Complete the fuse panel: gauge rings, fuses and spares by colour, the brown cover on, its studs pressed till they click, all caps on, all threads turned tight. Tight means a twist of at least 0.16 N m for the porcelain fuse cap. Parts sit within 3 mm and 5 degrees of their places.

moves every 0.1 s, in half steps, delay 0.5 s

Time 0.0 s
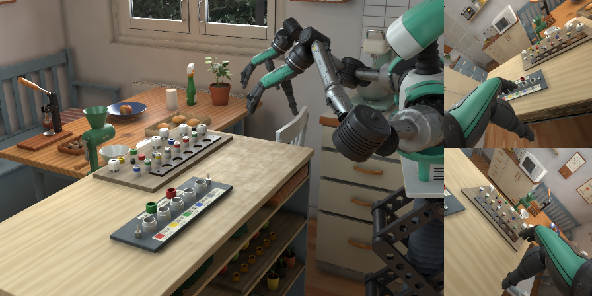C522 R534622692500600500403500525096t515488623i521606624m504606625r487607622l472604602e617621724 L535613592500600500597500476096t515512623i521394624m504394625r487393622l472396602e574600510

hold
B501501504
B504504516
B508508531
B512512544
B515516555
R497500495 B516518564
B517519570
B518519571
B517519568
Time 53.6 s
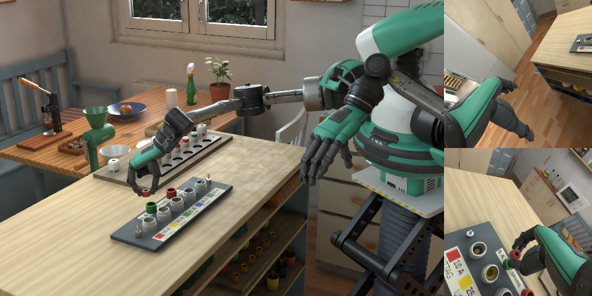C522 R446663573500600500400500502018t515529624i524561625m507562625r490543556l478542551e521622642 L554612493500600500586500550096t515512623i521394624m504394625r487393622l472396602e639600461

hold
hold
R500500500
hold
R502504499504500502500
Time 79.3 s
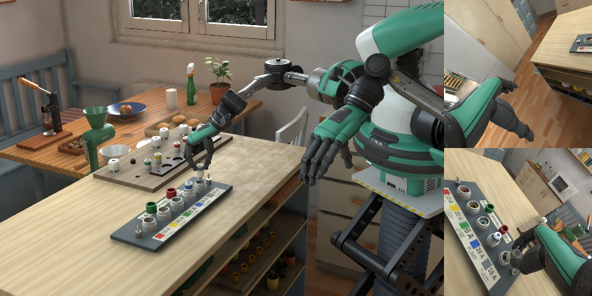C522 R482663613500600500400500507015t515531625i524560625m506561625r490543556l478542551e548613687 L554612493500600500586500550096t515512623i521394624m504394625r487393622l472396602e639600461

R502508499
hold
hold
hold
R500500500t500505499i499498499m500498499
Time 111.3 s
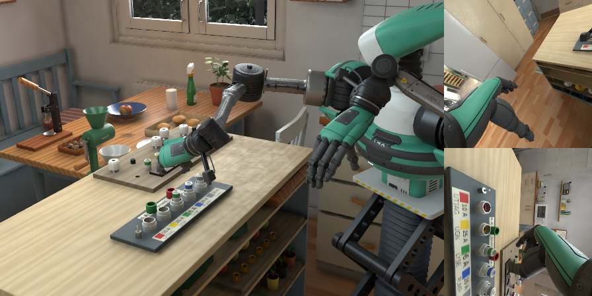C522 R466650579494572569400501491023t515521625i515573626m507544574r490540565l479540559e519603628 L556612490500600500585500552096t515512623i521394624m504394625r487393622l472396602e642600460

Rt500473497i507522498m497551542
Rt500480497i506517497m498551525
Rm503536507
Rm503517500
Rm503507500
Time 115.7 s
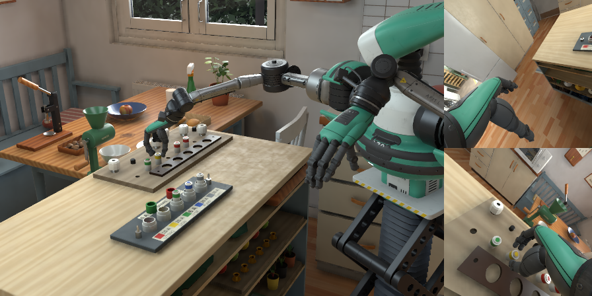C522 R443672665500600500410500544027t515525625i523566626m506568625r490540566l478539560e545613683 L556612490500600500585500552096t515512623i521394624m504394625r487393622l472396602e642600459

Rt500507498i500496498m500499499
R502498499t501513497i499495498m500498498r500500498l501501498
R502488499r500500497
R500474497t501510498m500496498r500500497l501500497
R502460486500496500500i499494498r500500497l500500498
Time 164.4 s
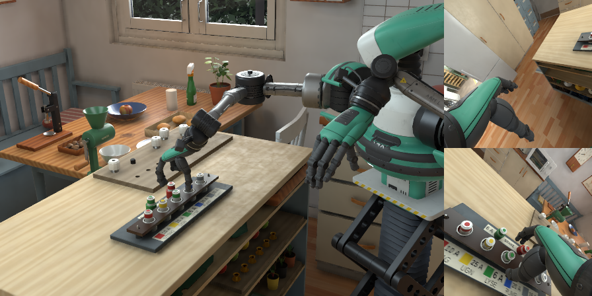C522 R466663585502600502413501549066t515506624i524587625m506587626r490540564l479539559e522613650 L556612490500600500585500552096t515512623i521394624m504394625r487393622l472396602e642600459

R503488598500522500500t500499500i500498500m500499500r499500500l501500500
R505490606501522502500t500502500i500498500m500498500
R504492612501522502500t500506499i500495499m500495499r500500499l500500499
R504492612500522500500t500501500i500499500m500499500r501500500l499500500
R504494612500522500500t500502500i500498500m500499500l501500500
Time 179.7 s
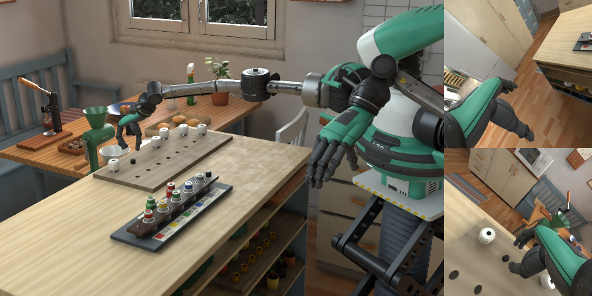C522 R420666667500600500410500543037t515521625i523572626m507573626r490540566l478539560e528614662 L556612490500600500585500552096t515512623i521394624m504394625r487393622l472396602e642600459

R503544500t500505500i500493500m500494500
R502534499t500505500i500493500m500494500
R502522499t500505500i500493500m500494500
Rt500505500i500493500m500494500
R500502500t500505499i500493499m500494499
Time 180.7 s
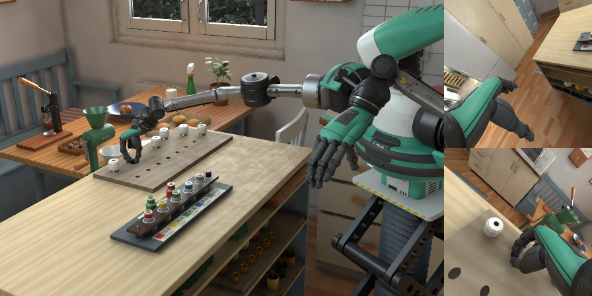C522 R421678667500600500410500543013t515531625i524558626m507560626r490540566l478539560e528618662 L556612490500600500585500552096t515512623i521394624m504394625r487393622l472396602e642600459

R502488499t501511497r500500497
R501476494500498500500r500500497l500500498
R504464479500492500500r500500497l500500498
R509458458499488498500
R513458430499488498500r500501497l500501498
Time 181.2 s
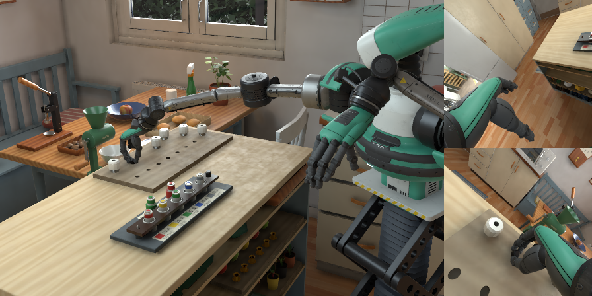C522 R421679667500600500410500543010t515533624i524557626m506559625r490540564l479539557e528618662 L556612490500600500585500552096t515512623i521394624m504394625r487393622l472396602e642600459

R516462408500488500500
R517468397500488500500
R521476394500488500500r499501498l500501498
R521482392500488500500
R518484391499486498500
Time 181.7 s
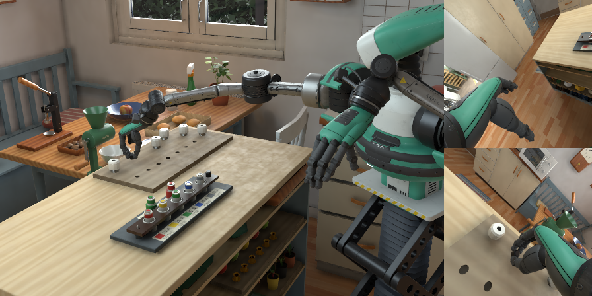C522 R422672662500600500408500539010t515533624i524557626m506559625r490540559l479539554e529616664 L556612490500600500585500552096t515512623i521394624m504394625r487393622l472396602e642600459

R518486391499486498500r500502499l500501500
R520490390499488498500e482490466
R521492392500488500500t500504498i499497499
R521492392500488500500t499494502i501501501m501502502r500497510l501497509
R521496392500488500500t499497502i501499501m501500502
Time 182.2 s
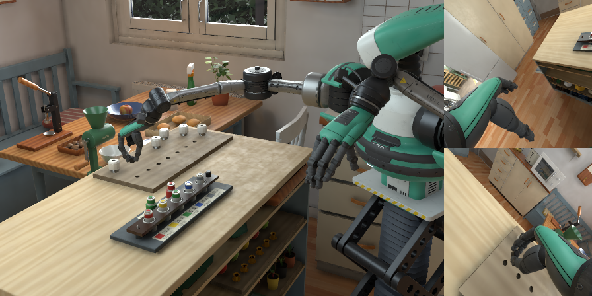C522 R427664635499600501404499528010t515533624i524557626m506559625r490541556l478541551e529613664 L556612490500600500585500552096t515512623i521394624m504394625r487393622l472396602e642600459

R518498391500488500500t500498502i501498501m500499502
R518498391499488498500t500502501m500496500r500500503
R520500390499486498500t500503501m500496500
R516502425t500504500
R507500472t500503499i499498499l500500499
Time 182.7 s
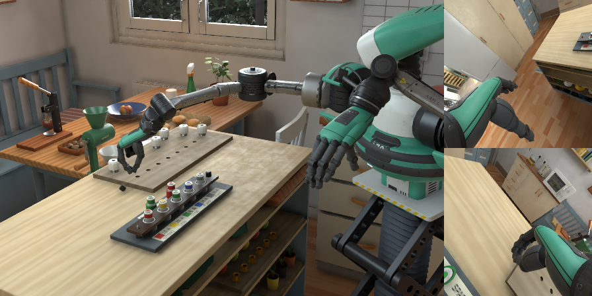C522 R432661605500600500401500516000t515541622i523552624m506554623r490542558l478541553e524612654 L556612490500600500585500552096t515512623i521394624m504394625r487393622l472396602e642600459

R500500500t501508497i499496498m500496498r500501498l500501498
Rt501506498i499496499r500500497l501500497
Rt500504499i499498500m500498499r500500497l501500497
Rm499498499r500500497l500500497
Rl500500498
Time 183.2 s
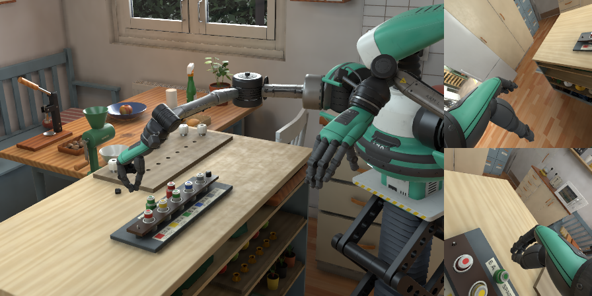C522 R437661577500600500400500506000t515541625i524551626m506551625r490540566l479539560e519612639 L556613490500600500585500552096t515512623i521394624m504394625r487393622l472396602e642600459

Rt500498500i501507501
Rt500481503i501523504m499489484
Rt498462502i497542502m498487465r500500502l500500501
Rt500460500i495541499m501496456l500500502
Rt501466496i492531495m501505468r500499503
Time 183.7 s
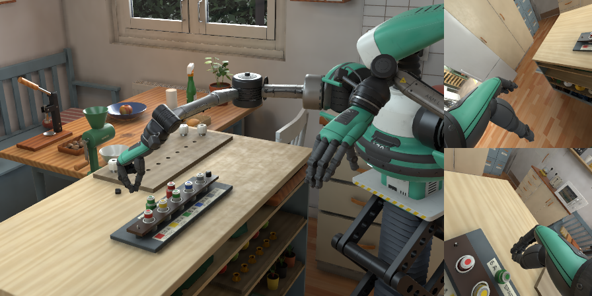C522 R437661577500600500400500506000t515541624i523550626m507550625r490540563l479539556e520612639 L556612490500600500585500552096t515512623i521394624m504394625r487393622l472396602e642600459

Rt501480496i494517495r500500502l500500502
Ri496508497r500500502
Rt500496499l500500502
hold
hold
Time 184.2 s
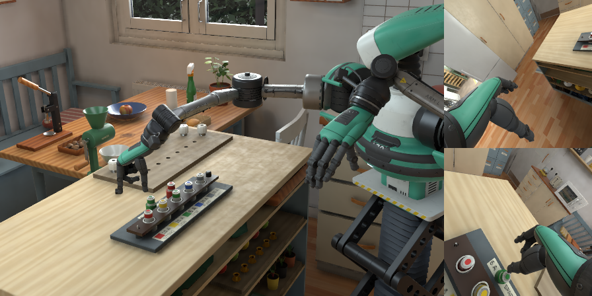C522 R437661577500600500400500506041t514508627i521589628m505538589r490540563l479539556e519612639 L556612490500600500585500552096t515512623i521394624m504394625r487393622l472396602e642600459

R500494503500506503500t501502501i500495502
R499488506499514506500t500508502i500488502
R498486511499522508500t500513501i500484501
R496486515498526511500t500512500i500488500
R494486522498528511500t500510500i500490500
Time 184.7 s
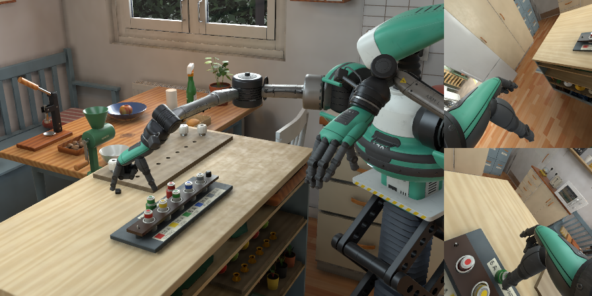C522 R437661577500600500400500506072t515488623i515606624m506544574r490540566l478539559e520612639 L556612490500600500585500552096t515512623i521394624m504394625r487393622l472396602e642600459

R492488526498528511500t500510500i500489500
R490492530498526511500t500513500i500489500
R490494530498526511500t500511500i500489500
R492494529496526511500t500510500i500495500
R493496528496526511500t500499500
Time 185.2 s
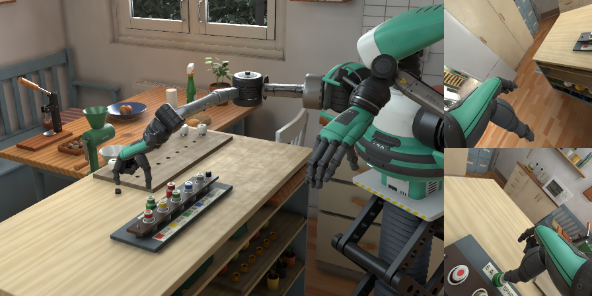C522 R436658580493600499403493523049t515502624i515588625m506544574r490540566l478539559e520611640 L556612490500600500585500552096t515512623i521394624m504394625r487393622l472396602e642600459

R492498529496528511500t500504499i500493499m500500499r500500499l501500499
R492498529494528512500t500502500i500498500m501500500r500500501l501500500
R492500529494526512500t500505500m500500501
R490500530494526509500i500498500m500500501r500500501
R490502530493526510500i500501500
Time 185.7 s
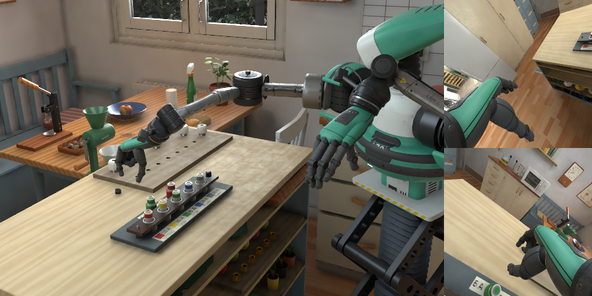C522 R433656588483598499413485547026t515517625i515574626m506543574r490540566l478539559e520611641 L556612490500600500585500552096t515512623i521394624m504394625r487393622l472396602e642600459

R492502529491526512500
R492504529491526512500
R490504530491526512500
R490504530491526512500
R492506529490526510500
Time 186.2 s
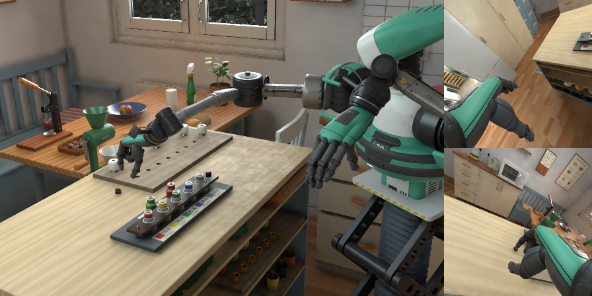C522 R430656597471596499432480570021t515521624i516570625m506543575r490540566l479539559e520612642 L556612490500600500585500552096t515512623i521394624m504394625r487393622l472396602e642600459

R493508528490524510500
R492508529490524510500
R492510529488524511500
R492512526488524511500
R492514526488524511500
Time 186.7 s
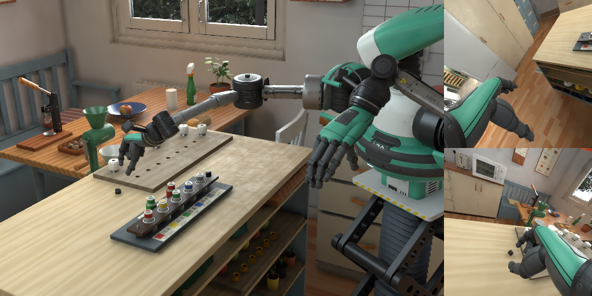C522 R427657604462592499451481585022t515521624i516572626m506543575r490540566l479539559e520614642 L556612490500600500585500552096t515512623i521394624m504394625r487393622l472396602e642600459

R494516525487524512500
R494520522486524511500
R494522519486522511500
R497526512487520510500
R499528508489518508500
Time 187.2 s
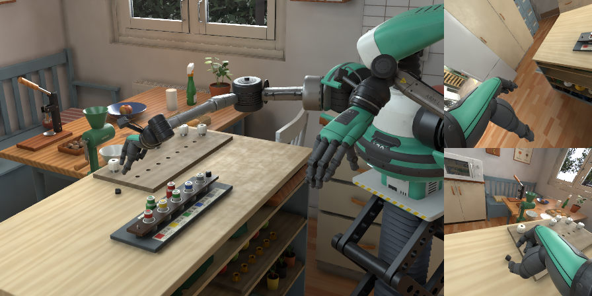C522 R425660612453588499474487596022t515521624i516572626m506543575r490540566l479539559e520616642 L556612490500600500585500552096t515512623i521394624m504394625r487393622l472396602e642600459

R500524503494510505500
R500518503
R501514502
R500508500
hold
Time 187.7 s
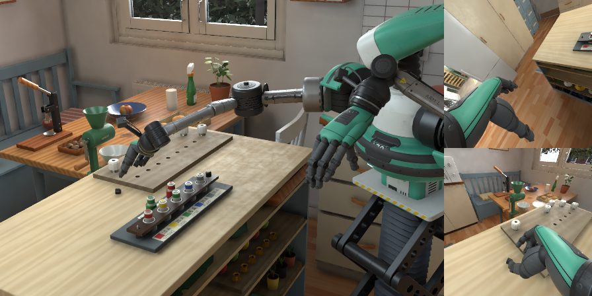C522 R423666617444583499496498600022t515521624i516572626m506543575r490540566l479539559e520619640 L556612490500600500585500552096t515512623i521394624m504394625r487393622l472396602e642600459

R502500499
hold
hold
hold
hold
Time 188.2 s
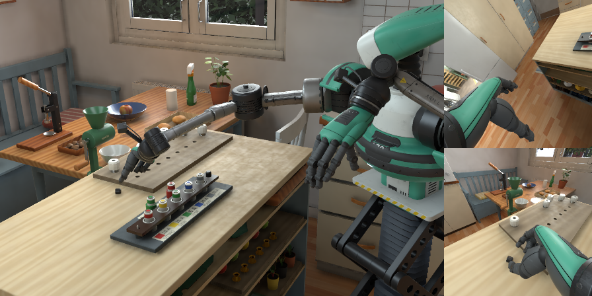C522 R422670617443582499498500600022t515521624i516572626m506543575r490540566l479539559e520621639 L556612490500600500585500552096t515512623i521394624m504394625r487393622l472396602e642600459

R496510501
R491520502
R488528501
R487532502
R490526500
R493518500498502501500
R493524500
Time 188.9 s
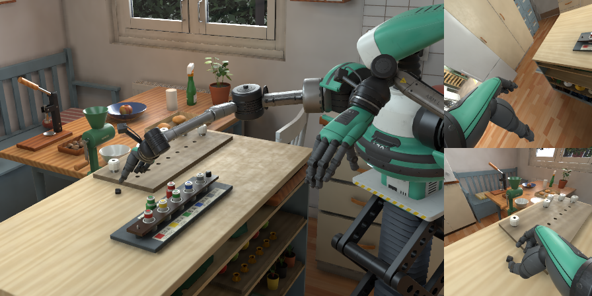C522 R422671617443582499498500600022t515521624i516572626m506543575r490540566l479539559e520622639 L556612490500600500585500552096t515512623i521394624m504394625r487393622l472396602e642600459

R488532501500500500500
R492522499
hold
hold
hold
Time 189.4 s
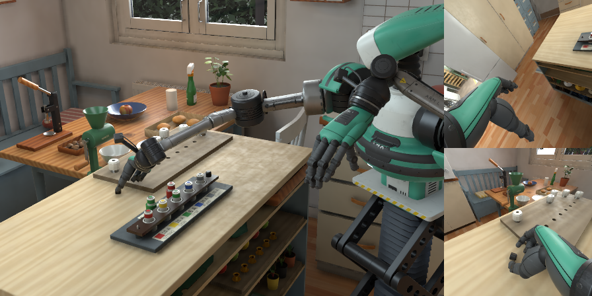C522 R419679617442582499499500600022t515521624i516572626m506543575r490540566l479539559e520626632 L556612490500600500585500552096t515512623i521394624m504394625r487393622l472396602e642600459

hold
hold
R500500503
Rt499499500
hold
hold
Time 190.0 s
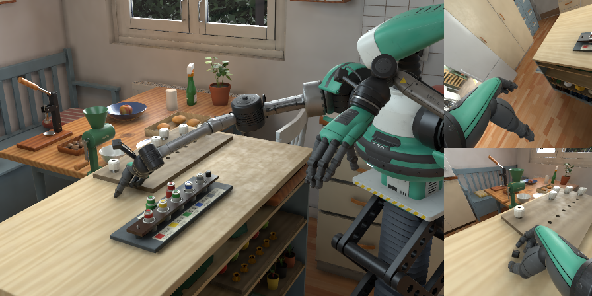C522 R418683617443582499499500600022t516521624i516572626m506543575r490540566l479539559e520627629 L556612490500600500585500552096t515512623i521394624m504394625r487393622l472396602e642600459

Rt499505500i499495500
hold
Rt500505500i500494500
Rt499505500i500494500
Rt499505500i500494500
Rt499505500i500494500
Rt499505500i501494500
Rt499505500i501494500
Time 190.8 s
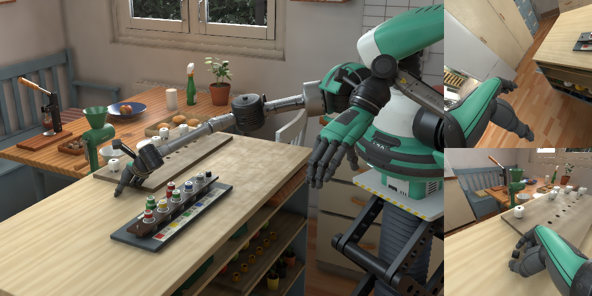C522 R418683617443582499499500600017t515524625i515568626m506543575r490540566l479539559e520627629 L556612490500600500585500552096t515512623i521394624m504394625r487393622l472396602e642600459

hold
Rt500506498i501495498m500500499r500500499
Rt500510496i501491496m500500497r500500497l500500498
R500502500t500511496i501489496
Rt500507498i501493498m500500497r500500497l500500497
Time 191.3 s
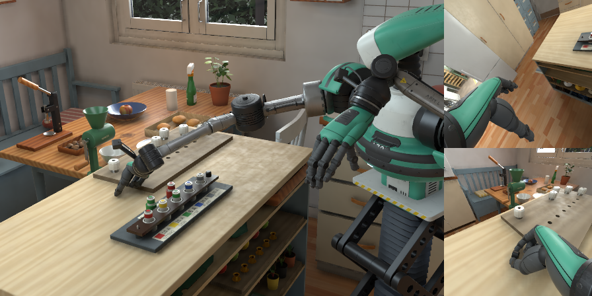C522 R418683617443582499499500600007t516530625i516560626m506543575r490540566l479539559e520627629 L556612490500600500585500552096t515512623i521394624m504394625r487393622l472396602e642600459

R500500500t500505499i501495498m500500497r500500497
Rm500500497r500500497l500500498
Rm500500497r500501498l500501498
Rm500500497
R500498500
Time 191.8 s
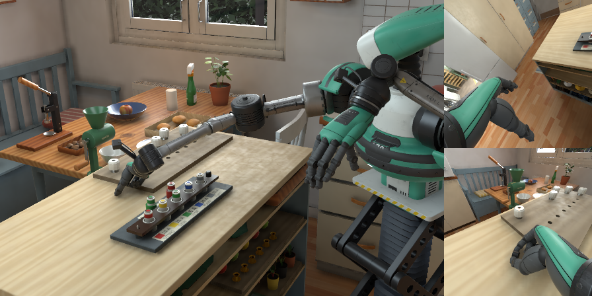C522 R418683618443582499499500600005t516532624i516559626m506544572r490540564l479539557e520627629 L556612490500600500585500552096t515512623i521394624m504394625r487393622l472396602e642600459

R500496500r499501499
R500490500
R500484500
R500480500
R500474500
R500472500
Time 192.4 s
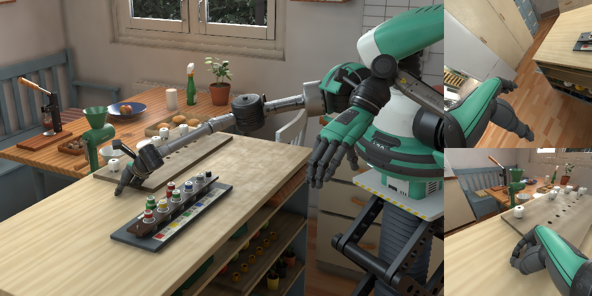C522 R418683618443582499499500600006t516531624i516559625m506544567r490541560l479540554e520627629 L556612490500600500585500552096t515512623i521394624m504394625r487393622l472396602e642600459

R500472500
R501470502
R501468502
R500470500
R500472500
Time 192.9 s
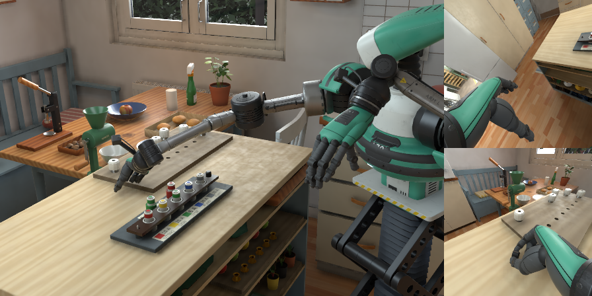C522 R417679618443582499499500600006t516531624i516559625m507544567r490541560l478540554e519625631 L556612490500600500585500552096t515512623i521394624m504394625r487393622l472396602e642600459

R499472498
R500472497503496500500
R504472495508490504500
R507474490512484506500
R508480484513482508500
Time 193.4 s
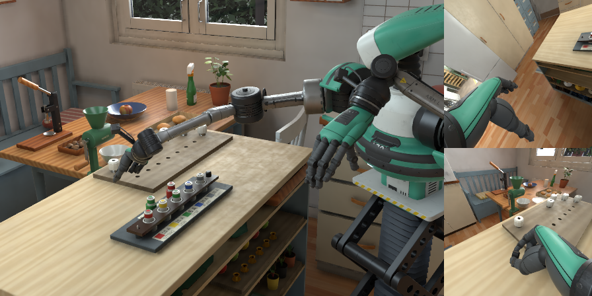C522 R418671618443582499499500600006t516531624i516559625m507544567r490541560l478540554e519622633 L556612490500600500585500552096t515512623i521394624m504394625r487393622l472396602e642600459

R509484478515480506500
R509488476515478506500
R509488476516478505500
R509488476516480505500
R511490474515480504500
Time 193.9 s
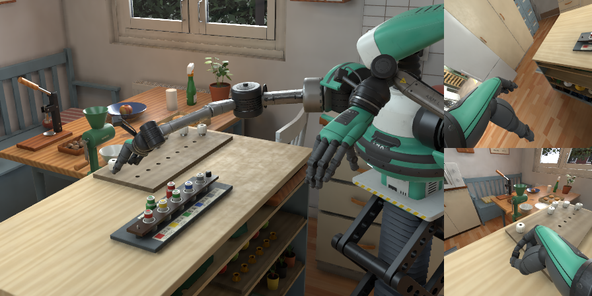C522 R418663616441581500492495600006t516531624i516559625m507544567r490541560l478540554e519619637 L556612490500600500585500552096t515512623i521394624m504394625r487393622l472396602e642600459

R511494474515480504500
R510494473517480502500
R510494473517480502500
R511494474517480502500
R509494476518480501500
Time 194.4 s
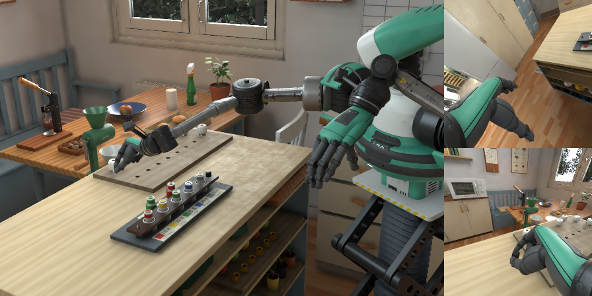C522 R420659610436577499474479594006t516531624i516559625m507544567r490541560l478540554e520618643 L556612490500600500585500552096t515512623i521394624m504394625r487393622l472396602e642600459

R508494474518482501500
R510496473518482501500e499488498
R511496472518480501500e498480497
R510496473520482500500e499482496
R510496473519482498500
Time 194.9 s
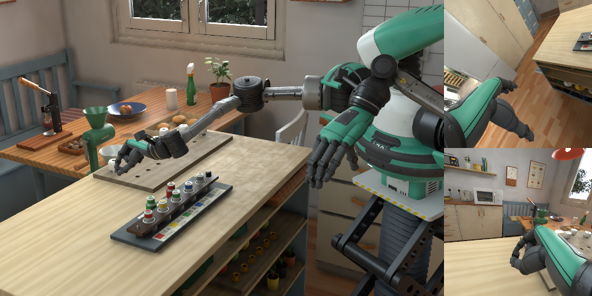C522 R423658603435576499457464583006t516531624i516559625m507544567r490541560l478540554e521617645 L556612490500600500585500552096t515512623i521394624m504394625r487393622l472396602e642600459

R511496474520482497500
R510496473520482497500e497480490
R511498472520484497500e498480491
R510496473520484497500e498486491
R510498473520484497500
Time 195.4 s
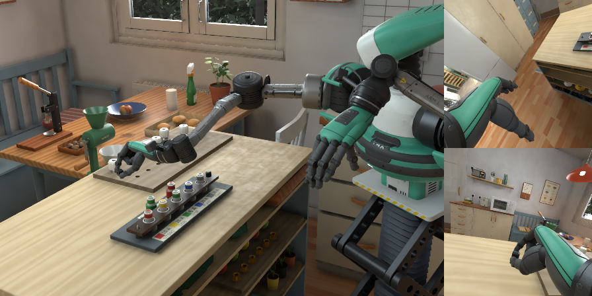C522 R425656595434575502444450566006t516531624i516559625m507544567r490541560l478540554e521613644 L556612490500600500585500552096t515512623i521394624m504394625r487393622l472396602e642600459

R510496473520484497500
R511500472521484494500
R508496471521486494500
R510498473521486494500
R510500473522486493500
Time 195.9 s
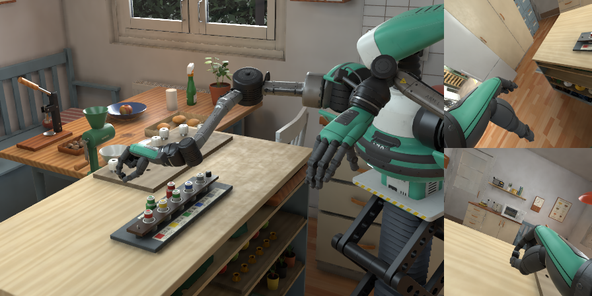C522 R428656588436576506434440545006t516531624i516559625m507544567r490541560l478540554e520610642 L556613490500600500585500552096t515512623i521394624m504394625r487393622l472396602e642601459

R511500472522488493500
R510498473522488496500
R508498471522488493500
R508500471522488493500
R511502472522488493500
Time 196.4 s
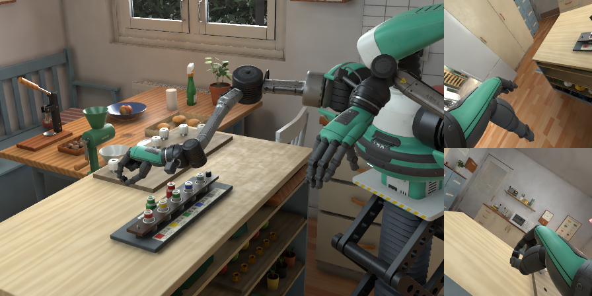C522 R431655580438577513426437523006t516531624i516559625m507544567r490541560l478540554e520608640 L556613490500600500585500552096t515512623i521394624m504394625r487393622l472396602e642600459

R511500472524490492500
R510500470524490492500
R508500471522490493500
R508502471523492490500
R510502473523492490500
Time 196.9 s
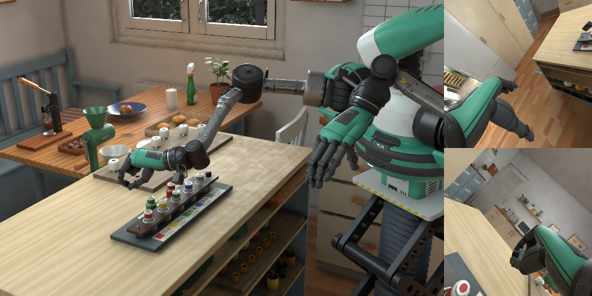C522 R433655573441577522421439500006t516531624i516559625m507544567r490541560l478540554e519606634 L556612490500600500585500552096t515512623i521394624m504394625r487393622l472396602e642600459

R510502473524492492500
R510502470524494492500
R510504470523494490500
R510506470523494490500
R508504471526496491500
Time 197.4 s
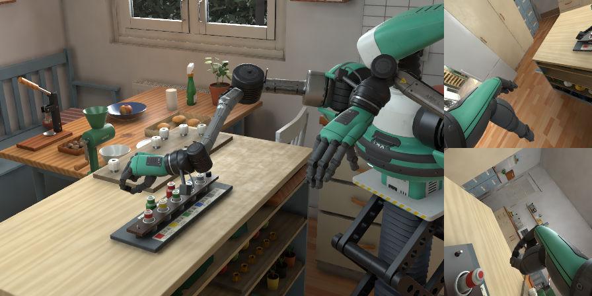C522 R436656564445575536417449478006t516531624i516559625m507544567r490541560l478540554e519603625 L556612490500600500585500552096t515512623i521394624m504394625r487393622l472396602e642600459

R510504473526496491500
R510506470523496490500
R510508470523496490500
R508508471524498489500
R510510473524498489500
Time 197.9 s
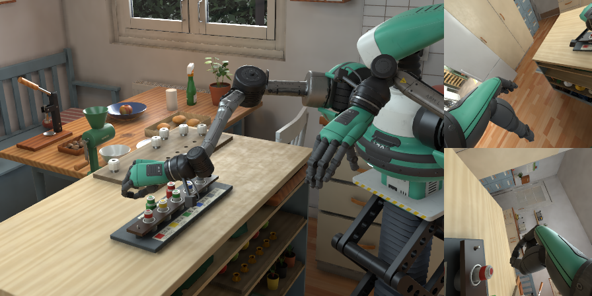C522 R439657557448570549415463463006t516531624i516559625m507544567r490541560l478540554e520603614 L556612490500600500585500552096t515512623i521394624m504394625r487393622l472396602e642600459

R508512474524500492500
R508516477524500492500t501505499
R506520481521500492500
R504524489514500495500
R502524496t500506499i500495499
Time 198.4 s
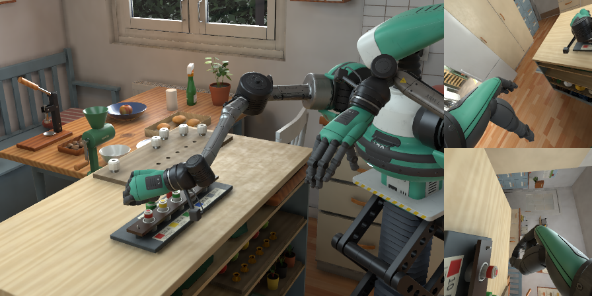C522 R441659551453563562413480455006t516531624i516559625m507544567r490541560l478540554e522605604 L556612490500600500585500552096t515512623i521394624m504394625r487393622l472396602e642600459

R500520500
R500516503500500500500
R500510500
R500506500
hold
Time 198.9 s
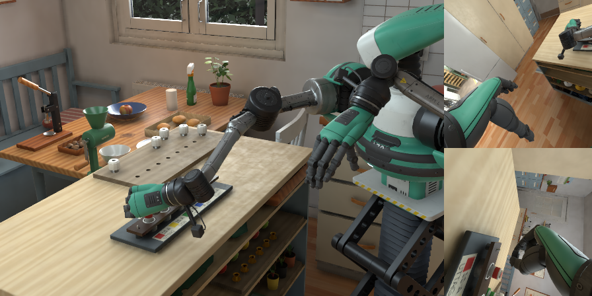C522 R443664545458553574412496453006t516531624i516559625m507544567r490541560l478540554e527612591 L556613490500600500585500552096t515512623i521394624m504394625r487393622l472396602e642600459

hold
R500498500
hold
R502500499
R505504496
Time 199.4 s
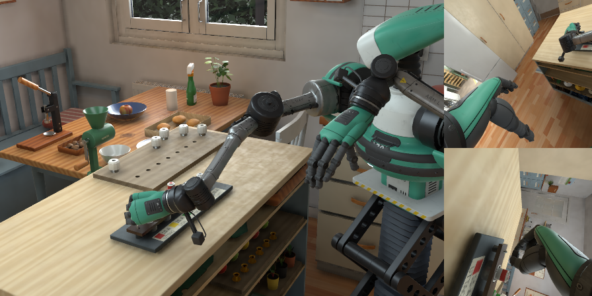C522 R443668545458553574412496453005t516532625i516560626m507544567r490541560l478540554e528615590 L556612490500600500585500552096t515512623i521394624m504394625r487393622l472396602e642600459

R505510496
R502510499
R500508500
hold
hold
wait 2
